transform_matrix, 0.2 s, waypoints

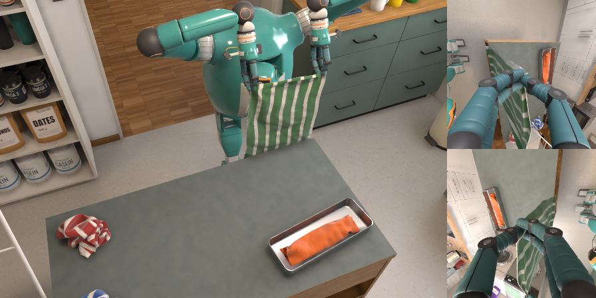R 349 -148 1241, 45 -1 -89, -89 1 -45, 0, tips 0 -3 145, 12 0 145, -12 6 148. L 345 118 1230, 45 0 -89, 89 -1 45, 0, tips 0 6 145, 12 -3 146, -12 -5 146. Base. Camera 1280 -576 2101, -62 22 -76, 34 94 -1
right matrix: -0.012 -0.893 0.450 0.349 -1.000 0.010 -0.008 -0.148 0.003 -0.450 -0.893 1.241; gripper: 0.000; thumb: 0.000 -0.003 0.145; index: 0.012 0.000 0.145; middle: -0.012 0.006 0.148
left matrix: 0.009 0.893 0.450 0.345 1.000 -0.010 0.000 0.118 0.004 0.450 -0.893 1.230; gripper: 0.000; thumb: 0.000 0.006 0.145; index: 0.012 -0.003 0.146; middle: -0.012 -0.005 0.146
base: 0.000 0.000 0.000

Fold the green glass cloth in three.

right matrix: -0.012 -0.901 0.433 0.363 -1.000 0.011 -0.007 -0.148 0.001 -0.433 -0.901 1.237; gripper: 0.001; thumb: 0.000 0.022 0.129; index: 0.012 -0.016 0.136; middle: -0.012 -0.018 0.134
left matrix: 0.009 0.898 0.439 0.359 1.000 -0.008 -0.003 0.118 0.001 0.439 -0.898 1.227; thumb: 0.000 -0.020 0.129; index: 0.012 0.015 0.136; middle: -0.012 0.015 0.135
